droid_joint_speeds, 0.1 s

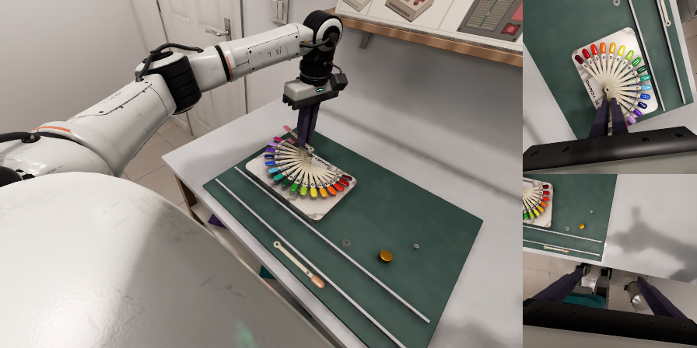R joints 117 42 -79 117 -58 105 -98, 326 -152 301, 0 0 -100, 0 -100 0, 128. L joints 82 40 -72 67 -101 99 -82, 575 317 111, 0 -1 -100, -96 29 0, 8. Torso joints 391. Base. Camera 129 55 501, 50 48 -72, 69 -73 0

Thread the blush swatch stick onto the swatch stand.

[0.00, -0.01, 0.00, 0.00, 0.00, 0.00, 0.01, 0.00, -0.04, -0.01, 0.00, -0.10, -0.03, -0.07, 0.18, 1.00, 0.000, 0.000, 0.000, 0.00]
